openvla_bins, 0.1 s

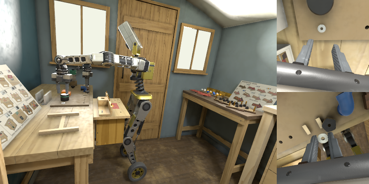R -452 -63 1181, -10 96 26, -8 -27 96, 22. L -508 -2 900, -10 96 25, 99 8 10, 42. Base. Camera 1251, 10 -96 -25

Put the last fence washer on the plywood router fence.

140 133 120 128 128 128 0 128 128 128 128 128 128 97 128 128 128
